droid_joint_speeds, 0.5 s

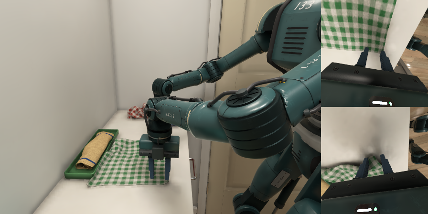R joints 50 24 -68 81 54 -88 142, 481 -117 813, 0 -1 -100, -100 1 0, 34. L joints 61 28 -86 86 65 -79 -31, 464 119 810, 0 1 -100, -100 0 0, 34. Torso joints 448. Base. Camera 397 663 1208, 11 -94 -32, -99 -12 0

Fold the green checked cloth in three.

[0.00, -0.03, -0.07, -0.06, 0.00, 0.07, 0.02, 0.69, -0.03, -0.02, -0.01, -0.06, -0.02, 0.05, -0.02, 0.69, 0.000, 0.000, 0.000, 0.000]
